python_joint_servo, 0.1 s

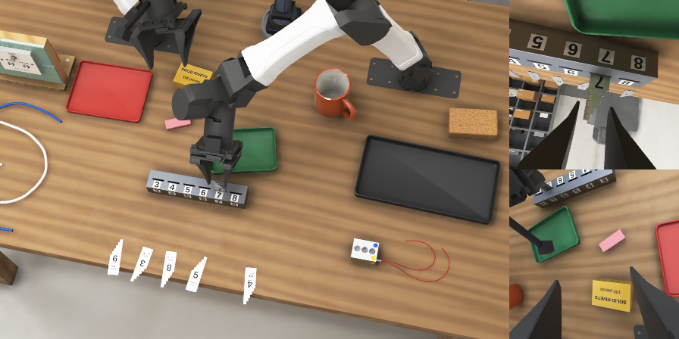R joints 65 -60 139 70 107 -119, 203 -198 156, 47 31 -83, 7 -95 -32, 75. L joints 56 28 89 30 130 44, 405 -52 75, 77 2 -64, -2 100 1, 31. Camera 992 239 1647, -37 -13 -92, -21 98 -5
right.servo_j([1.133, -1.047, 2.434, 1.229, 1.865, -2.077])
right.gripper.move(0.075)
left.servo_j([0.972, 0.490, 1.551, 0.526, 2.272, 0.774])
left.gripper.move(0.031)

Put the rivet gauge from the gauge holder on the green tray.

left.servo_j([0.972, 0.490, 1.551, 0.524, 2.271, 0.773])
left.gripper.move(0.027)
